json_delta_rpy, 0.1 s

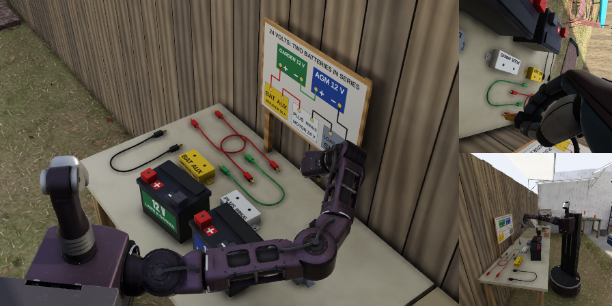R 489 -481 1093, 66 -20 -72, 7 98 -20, 9, tips 13 28 104, 20 49 105, 7 51 106, -9 36 47, -18 35 42. Base. Camera -643 -388 2115, 75 9 -65, 12 -99 0

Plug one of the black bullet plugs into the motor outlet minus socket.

{"arm": {"position": {"x": 11.5, "y": 14.9, "z": -9.8}, "rotation": {"roll": 1.5, "pitch": -0.8, "yaw": 2.6}, "grip": 0.00}}
